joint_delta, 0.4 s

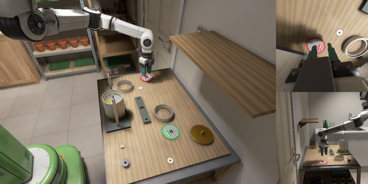R joints -49 79 106 76 -83 -72 40, 850 72 87, -1 0 -100, -93 -36 1, 38. Torso joints 548. Base. Camera 467 -651 658, 30 68 -67, 91 -42 -2

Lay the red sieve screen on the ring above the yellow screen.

R507469493403507516527500 B500500500
